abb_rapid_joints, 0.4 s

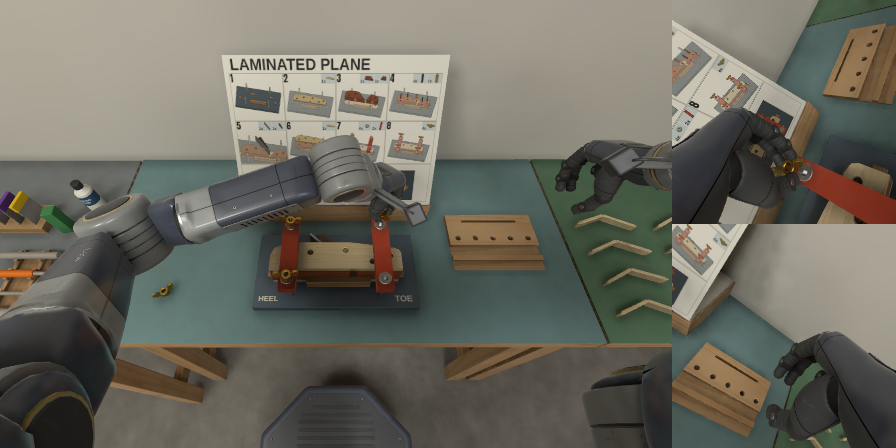R joints 95 101 -95 113 85 -46 23, 429 -384 242, 0 0 -100, 100 0 0, 29, tips 14 25 124, 24 69 125, 6 69 125, -10 41 66, -21 40 59. L joints 12 60 -79 95 37 -73 39, 461 -88 149, 0 0 -100, -79 62 0, 9, tips 14 -34 124, 24 -59 125, 6 -58 125, -10 -43 56, -22 -42 51. Torso joints 679. Base. Head 0 57. Camera 103 -2 666, 54 0 -84, 0 -100 0
T_ROB_R: MoveAbsJ [95.0,101.4,-95.1,112.7,84.8,-45.8,23.3], vmax, fine, tool0;
T_ROB_R: g_MoveTo 29.4;
T_ROB_R: Set_thumb [14.3,24.5,123.8];
T_ROB_R: Set_index [23.7,68.9,125.3];
T_ROB_R: Set_middle [5.9,69.0,125.0];
T_ROB_R: Set_ring [-9.7,40.5,66.2];
T_ROB_R: Set_little [-20.9,39.6,59.3];
T_ROB_L: MoveAbsJ [11.9,59.6,-78.6,94.9,36.8,-73.2,39.4], vmax, fine, tool0;
T_ROB_L: g_MoveTo 9.4;
T_ROB_L: Set_thumb [14.5,-34.1,123.9];
T_ROB_L: Set_index [23.7,-58.5,125.3];
T_ROB_L: Set_middle [6.3,-58.5,125.1];
T_ROB_L: Set_ring [-10.4,-42.6,55.8];
T_ROB_L: Set_little [-21.9,-41.6,50.7];
Set_torso [678.7];
Set_base [0.0,0.0,0.0];
Set_head [0.1,57.3];

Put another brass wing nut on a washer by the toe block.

T_ROB_R: MoveAbsJ [94.8,101.5,-95.1,112.8,84.6,-45.9,23.6], vmax, fine, tool0;
T_ROB_R: g_MoveTo 29.6;
T_ROB_R: Set_thumb [14.4,24.4,123.9];
T_ROB_R: Set_index [23.7,68.9,125.2];
T_ROB_R: Set_middle [5.8,69.1,125.0];
T_ROB_R: Set_ring [-9.7,40.5,65.5];
T_ROB_R: Set_little [-20.6,39.6,59.5];
T_ROB_L: MoveAbsJ [12.1,59.2,-78.9,95.0,36.4,-73.0,39.4], vmax, fine, tool0;
T_ROB_L: g_MoveTo 0.0;
T_ROB_L: Set_thumb [15.5,-49.3,118.8];
T_ROB_L: Set_index [21.8,-50.7,121.7];
T_ROB_L: Set_middle [5.8,-50.9,122.0];
T_ROB_L: Set_ring [-10.7,-42.4,56.0];
T_ROB_L: Set_little [-21.2,-40.8,51.4];
Set_base [0.1,0.0,0.0];
